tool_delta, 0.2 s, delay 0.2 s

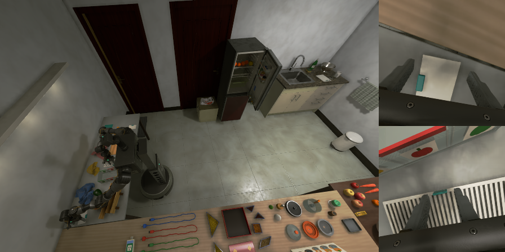R -1047 1647 661, 4 97 -26, -99 0 -15, 43. L -1177 1656 46, 6 98 -20, -97 0 -24, 93. Base. Camera 1702, -2 79 61, 100 3 0

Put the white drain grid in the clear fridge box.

R492496529500500500500 L493498529500500500500 B500500500
